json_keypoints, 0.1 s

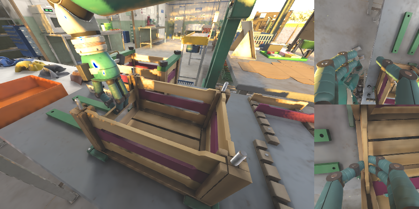R 441 92 98, -6 -10 -99, -46 -88 11, 1, tips 0 -11 144, 12 8 146, -12 8 146. L 299 329 252, 0 0 -100, 93 -36 0, 39, tips 0 29 145, 12 -27 146, -12 -28 147. Base. Head -5 38. Camera 194 -8 294, 78 -7 -62, -9 -100 0
{"right": {"points": [448.6, 103.3, 217.0, 445.9, 101.3, 96.6, 436.1, 82.4, 99.1], "thumb": [0.0, -10.8, 144.1], "index": [11.5, 7.8, 145.6], "middle": [-11.5, 7.7, 146.0]}, "left": {"points": [298.0, 328.6, 372.1, 326.2, 318.0, 252.2, 270.9, 339.6, 252.0], "thumb": [0.0, 29.0, 145.1], "index": [11.5, -27.5, 146.2], "middle": [-11.5, -27.6, 146.8]}, "base": [0.0, 0.0, 0.000], "head": [-0.088, 0.664]}

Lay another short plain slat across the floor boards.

{"right": {"points": [448.3, 103.0, 187.8, 445.6, 100.5, 67.4, 436.4, 82.9, 69.7], "thumb": [0.0, 3.7, 137.1], "index": [11.5, -4.1, 140.1], "middle": [-11.5, -4.3, 140.5]}, "left": {"points": [298.1, 328.8, 372.0, 326.4, 318.1, 252.1, 270.9, 339.8, 251.9], "thumb": [0.0, 29.1, 145.1], "index": [11.5, -27.6, 146.2], "middle": [-11.5, -27.7, 146.7]}, "base": [0.0, -0.1, 0.000], "head": [-0.087, 0.664]}
